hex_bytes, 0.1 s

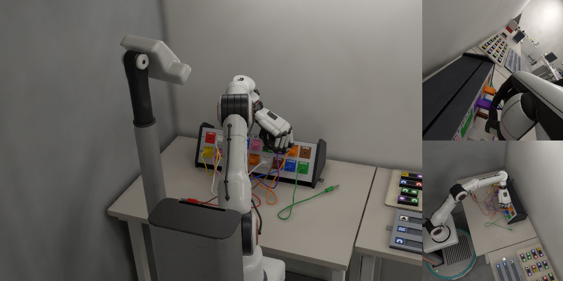R 179 1054 1713, -4 100 -8, 91 0 -42, 0, tips 24 57 153, 26 75 156, 9 64 89, -14 61 79, -31 60 72. Base. Camera 1178, -3 50 87, 100 7 0

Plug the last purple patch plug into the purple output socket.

80D7F480B800800800FFF8008008008008008008008008008008008008008008007FC800800
